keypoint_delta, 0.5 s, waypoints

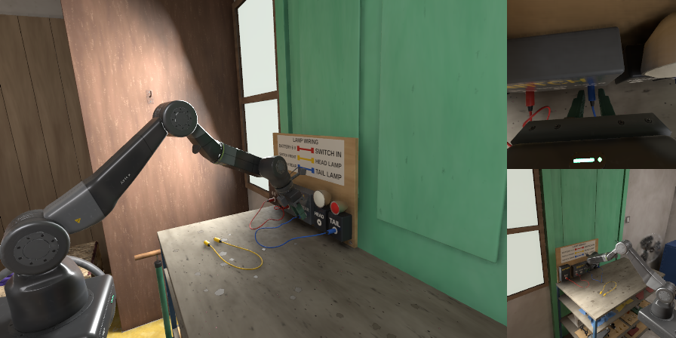R 153 383 973, 43 88 20, 42 0 -91, 25. Base. Camera 450, -1 20 98, 100 7 0

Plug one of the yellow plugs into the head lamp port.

R491489496498499505503499494 B500500500
